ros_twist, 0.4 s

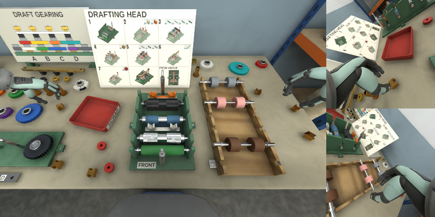R 413 -348 192, 0 1 -100, 91 42 1, 31, tips 12 17 105, 18 61 105, 3 61 105. L 504 427 69, 0 0 -100, -56 83 0, 30, tips 12 -18 104, 17 -61 105, 3 -61 105. Base. Head 0 42. Camera 196 0 460, 56 0 -83, 0 -100 0

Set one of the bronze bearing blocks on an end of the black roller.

right_twist: {linear: {x: 0.001, y: 0.000, z: 0.000}, angular: {x: -0.01, y: 0.00, z: 0.00}}
right_gripper: {position: 0.031}
right_thumb: {thumb_x: 0.000, thumb_y: 0.000, thumb_z: 0.000}
right_index: {index_x: 0.000, index_y: 0.000, index_z: 0.000}
right_middle: {middle_x: 0.000, middle_y: 0.000, middle_z: 0.000}
left_twist: {linear: {x: 0.002, y: 0.004, z: -0.035}, angular: {x: -0.02, y: 0.00, z: -0.02}}
left_gripper: {position: 0.030}
left_thumb: {thumb_x: 0.000, thumb_y: 0.000, thumb_z: 0.000}
left_index: {index_x: 0.000, index_y: 0.000, index_z: 0.000}
left_middle: {middle_x: 0.000, middle_y: 0.000, middle_z: 0.000}
cmd_vel: {linear: {x: 0.000, y: 0.000}, angular: {z: 0.000}}
head: {pan: 0.00, tilt: 0.00}
